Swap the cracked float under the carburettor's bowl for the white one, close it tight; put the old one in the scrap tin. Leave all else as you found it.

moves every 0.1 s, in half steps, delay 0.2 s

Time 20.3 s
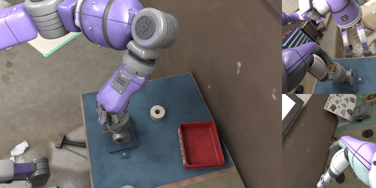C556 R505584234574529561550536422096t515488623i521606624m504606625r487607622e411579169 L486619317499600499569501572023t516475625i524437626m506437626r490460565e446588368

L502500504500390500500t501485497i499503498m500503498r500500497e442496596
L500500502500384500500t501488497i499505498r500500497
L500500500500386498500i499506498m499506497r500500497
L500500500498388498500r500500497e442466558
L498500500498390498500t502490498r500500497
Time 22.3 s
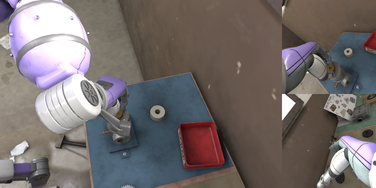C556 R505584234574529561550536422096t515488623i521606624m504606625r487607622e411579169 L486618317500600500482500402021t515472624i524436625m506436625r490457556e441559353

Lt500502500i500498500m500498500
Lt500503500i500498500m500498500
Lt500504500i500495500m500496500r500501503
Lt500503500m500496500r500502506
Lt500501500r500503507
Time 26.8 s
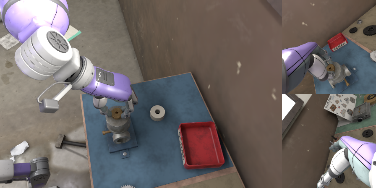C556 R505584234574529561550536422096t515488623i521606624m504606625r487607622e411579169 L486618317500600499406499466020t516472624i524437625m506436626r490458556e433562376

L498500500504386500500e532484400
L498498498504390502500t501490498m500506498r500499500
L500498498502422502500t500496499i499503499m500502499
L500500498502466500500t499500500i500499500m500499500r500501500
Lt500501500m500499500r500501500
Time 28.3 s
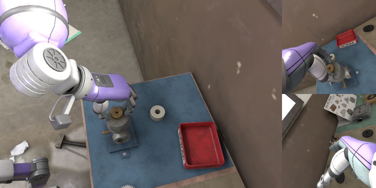C556 R505584234574529561550536422096t515488623i521606624m504606625r487607622e411579169 L486618316500600501402500479034t515477625i523429626m506429626r490460564e429564382

L502500502498604500500e478550546
L502500502498598502500
L502500500498598500500e512560510
L502500500500600500500e530572494
L502502502500606500500
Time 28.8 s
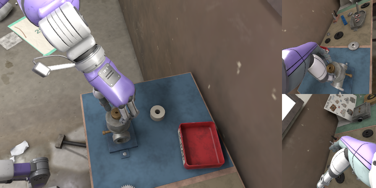C556 R505584234574529561550536422096t515488623i521606624m504606625r487607622e411579169 L486618317500600500427500568033t515477625i523430626m506430626r490460566e425577393

L500502500500612500500
L500502498500614500500
L500500498500614500500e564506416
L500500500500614500500e560488406
L500498500502600500500t500495500i500505500m500505500
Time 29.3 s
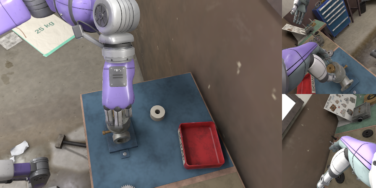C556 R505584234574529561550536422096t515488623i521606624m504606625r487607622e411579169 L486618317500600500506500600033t515477625i523430626m506430626r490460566e436589385

L500500500502558500500t500494500i500506500m500506500
L500500500504520500500i500506500m500506500
Lt499500500i500506500m500506500
L500500500502500498500i500506500m500506500
Lt500497499i500502499m500502499
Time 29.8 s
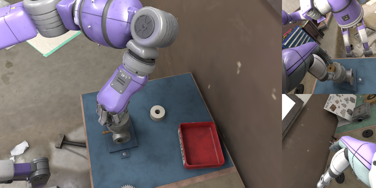C556 R505584234574529561550536422096t515488623i521606624m504606625r487607622e412580169 L486618317500600499568501573024t515474625i523436626m506436626r490460566e446587368

Lt500491498i500502499m500502498
L502502502500486500500t501487497i499504498m500504497r500500497
L502500500500446500500t501486496i499506498m500506497e476498550
L500500500500406500500t501487497r500500497
L500500502500388500500r500500497e438492596
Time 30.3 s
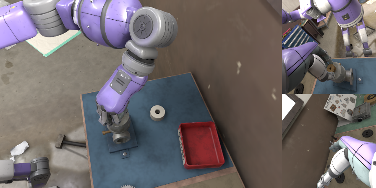C556 R505584234574529561550536422096t515488623i521606624m504606625r487607622e411579169 L486618316500600500562500579021t515473624i524437626m507437625r490460564e443587372

L500500500500384500500
L500500500500388500500i499507498r500500497
L500500500498390500500e444456550
L498498500498394498500t503488497r500499497
L498500500498400498500
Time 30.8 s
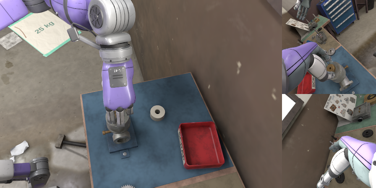C556 R505584234574529561550536422096t515488623i521606624m504606625r487607622e411579169 L486618317500600501466499594020t514472624i524438625m507437625r490460560e428581392

L498500500500400500500
L498500500500402500500m499507498r500499499
L498500498500396500500
L498500498502392500500e530442436
L500500498502386500500t504489497r500499499
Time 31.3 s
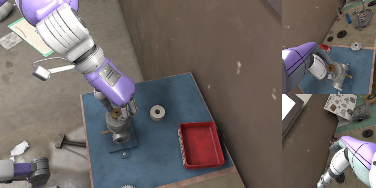C556 R505584234574529561550536422096t515488623i521606624m504606625r487607622e411579169 L486618317499600500405500530020t514472624i524437625m506437626r490459557e426567389

L500500498502384500500e544452402
L498498498502386500500
L498498498504386500500
L500500498504388500500e538494402
L500500498502386500500i498507498
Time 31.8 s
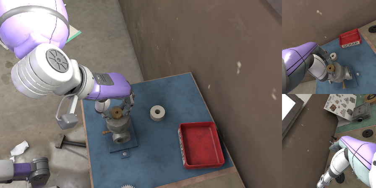C556 R505584234574529561550536422096t515488623i521606624m504606625r487607622e411579169 L486618317500600499419499442020t515472624i524437626m506437626r490457556e434558371

L498498496502412500500t501495499i499503499m500503499
L500498496502456502500t500499500i500499500m500499500
L500500498t500501500m500499500
L500500498500502502500t501502500i500499500m500499500
L500502498500532500500t501502500i500498500m500498500
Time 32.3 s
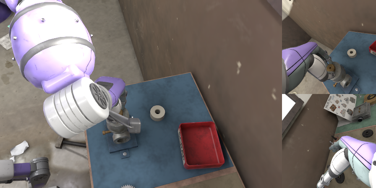C556 R505584234574529561550536422096t515488623i521606624m504606625r487607622e411579169 L486618317500600500487500401022t515473624i524436626m506436626r490457556e442559353

L500502498500576500500t500503500i500497500m500497500e478484548
L498500500500604500500t500504500i500494499m500494499r500501504
L498498500500612500500t500502500i500495500m500494499r500502506
L500500500500614500500t500501500i500497500m500497499r500502507e460512598
L500500502500612500500r500501505
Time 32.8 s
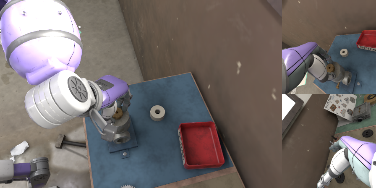C556 R505584234574529561550536422096t515488623i521606624m504606625r487607622e411579169 L486618316500600500435500424031t515477624i524431625m506430625r490458558e436558367

L500500502500614502500m500501500r500500504e456536596
L500500502498612502500
L500500500498608500500
L500502502498604500500e476554552
L502502502498598500500
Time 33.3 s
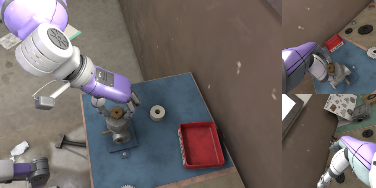C556 R505584234574529561550536422096t515488623i521606624m504606625r487607622e411579169 L486618316499600501401499517034t515477624i524429626m506429625r490459565e426568389

L502500500498596500500
L502500500500600502500e526570498
L502500502500606502500
L502502500500612500500
L500500498500612500500
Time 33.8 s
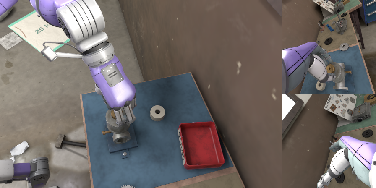C556 R505584234574529561550536422096t515488623i521606624m504606625r487607622e411579169 L486618317500600501454499589034t515477624i524429626m506429625r490459566e429584391

L500502498500614500500t500498500i499503500m500502500e562514420
L500502500500614500500t500495500i499506500m500504500
L500500500502608500500m500504500
L500500500502570500500t499496500i500506500m500504500
L500500498502530500500t499501500i500506500m500504500
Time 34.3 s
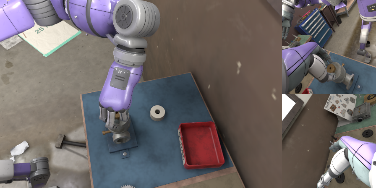C556 R505584234574529561550536422096t515488623i521606624m504606625r487607622e411579169 L486618317500600499543501590029t516475624i524432626m506431625r490459566e441588376

Li500506500m500504500
L500500500504490500500i500500499m500504500
L502500502502450500500m500505500e478496548
L502500502502410498500m500505500
L500500502500388498500t500498500m501500500
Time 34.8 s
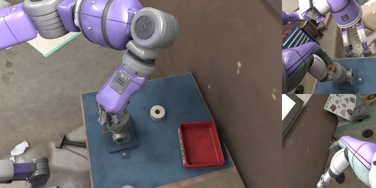C556 R505584234574529561550536422096t515488623i521606624m504606625r487607622e411579169 L486618316500600500564500576024t515476625i524437626m506438625r490459566e444588371

L500500502500384500500t501494499i500503500m500502499e438488588
L500500502498386500500t501489498i499505499m500504497r500500497
L500500502498388500500t501488497i499506499m499507497
L498500502498392498500r500500497e452452538
L498500500498398498500i499506498m500507497r500500497
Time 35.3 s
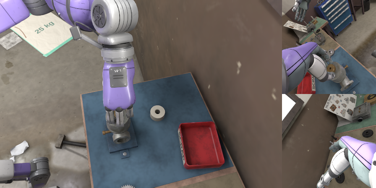C556 R505584234574529561550536422096t515488623i521606624m504606625r487607622e411579169 L486618316500600501480499598022t515474624i524437625m506437626r490459565e432585389

L498500500498400500500i499507498m500508497
L498500500500400500500r500500497e498440478
L498500500502396500500r500499497
L498500498500394498500
L498500498500388498500r500499498e538448424
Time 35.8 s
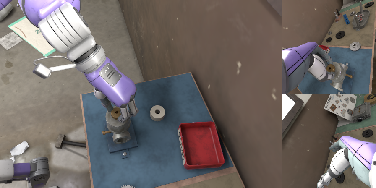C556 R505584234574529561550536422096t515488623i521606624m504606625r487607622e411579169 L486618317499600500409499542020t514472624i524437625m506437625r490459560e425572392

L498498498502384500500
L498500498502386500500t503490498r500499498e544464400
L498500498502386500500
L498498498502386500500
L498500498502386500500e534500410
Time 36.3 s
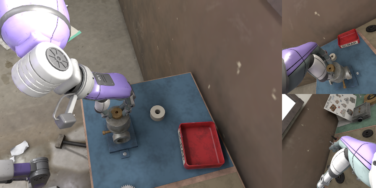C556 R505584234574529561550536422096t515488623i521606624m504606625r487607622e411579169 L486618317499600499416499446020t514472624i524437625m506437625r490458557e435560372

L498500496502408500500t501494499i499504499m500504499e520494426
L498498496502448500500t500499500i500501500m500501500
L500500496502482500500t500501500i500499500m500499500
L500500498t500502500i500499500m500499500
Lt500503499i500498499m500498499
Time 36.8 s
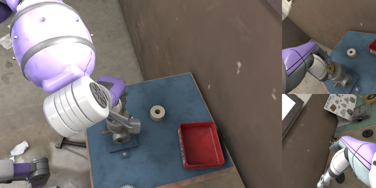C556 R505584234574529561550536422096t515488623i521606624m504606625r487607622e411579169 L486618317500600500484500401022t515473624i524436626m506436626r490457556e441559353

Lt500503500i500498500
Lt500504500i500494500m500494499r500501503
Lt500502500m500494499r500501505
L500500500500520500500i500497500m500496500r500501506
L500500500500564500500r500501506
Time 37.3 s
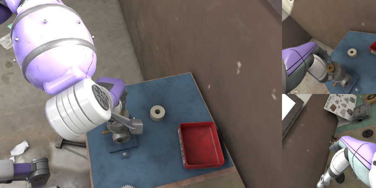C556 R505584234574529561550536422096t515488623i521606624m504606625r487607622e411579169 L486618316500600500485500401031t515477624i524431626m506431625r490458557e442559352

L500500502498598500500r500501505e470488572
L500498502498612500500m500501500
L498498500500612500500
L500500500500612500500r500500501e458522598
L500502502500614500500
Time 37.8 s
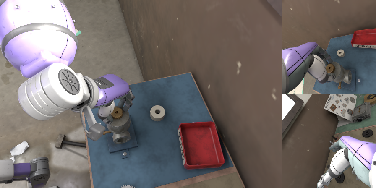C556 R505584234574529561550536422096t515488623i521606624m504606625r487607622e411579169 L486618317500600500424500435034t515477624i524429626m506429625r490460565e435559370

L500500502498614500500e456546590
L500500500498608500500
L500500500498602500500
L502502502498598500500e486548536
L502502502498598502500
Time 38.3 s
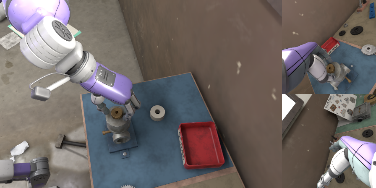C556 R505584234574529561550536422096t515488623i521606624m504606625r487607622e411579169 L486618316500600501405500532033t515477624i524429626m506429625r490460566e425570391

L502500500500600500500e524568500
L502500500500604500500
L502502500500610500500
L500500500500614500500
L500502500500616500500i500503500m500501500
